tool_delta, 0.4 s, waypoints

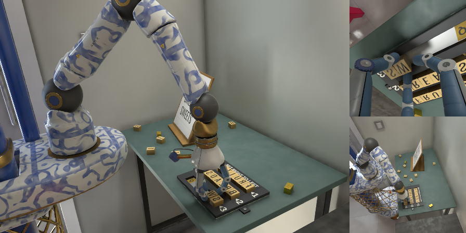R 60 491 655, 1 100 -1, 56 0 83, 30, tips 0 -24 147, 16 10 144, -22 13 147. Base. Camera 523, -3 36 93, 100 8 0

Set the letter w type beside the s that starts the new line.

R500500500500500500496t500501499i500500500m501499499 B500500500
